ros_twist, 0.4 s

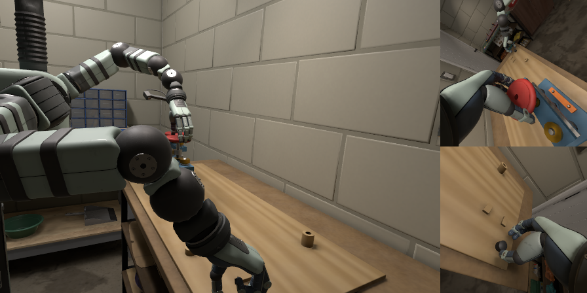R 354 -585 46, -1 0 -100, 97 -26 0, 34, tips 12 16 104, 20 62 105, 5 63 105, -9 34 56. L 421 -102 216, 1 -1 -100, 0 100 -1, 75, tips 12 5 105, 17 -83 106, 4 -84 106, -11 -79 102. Base. Camera 145 -887 353, 47 86 -19, 88 -47 6

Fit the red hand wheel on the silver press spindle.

right_twist: {linear: {x: 0.000, y: 0.000, z: 0.000}, angular: {x: 0.00, y: 0.00, z: 0.00}}
right_gripper: {position: 0.035}
right_thumb: {thumb_x: 0.000, thumb_y: 0.000, thumb_z: 0.000}
right_index: {index_x: 0.000, index_y: 0.000, index_z: 0.000}
right_middle: {middle_x: 0.000, middle_y: 0.000, middle_z: 0.000}
right_ring: {ring_x: 0.000, ring_y: 0.000, ring_z: 0.000}
left_twist: {linear: {x: 0.000, y: 0.000, z: -0.024}, angular: {x: -0.01, y: -0.09, z: 0.00}}
left_gripper: {position: 0.060}
left_thumb: {thumb_x: 0.000, thumb_y: 0.000, thumb_z: 0.000}
left_index: {index_x: 0.000, index_y: 0.000, index_z: 0.000}
left_middle: {middle_x: 0.000, middle_y: 0.000, middle_z: 0.000}
left_ring: {ring_x: 0.000, ring_y: 0.000, ring_z: 0.000}
cmd_vel: {linear: {x: 0.000, y: 0.000}, angular: {z: 0.000}}
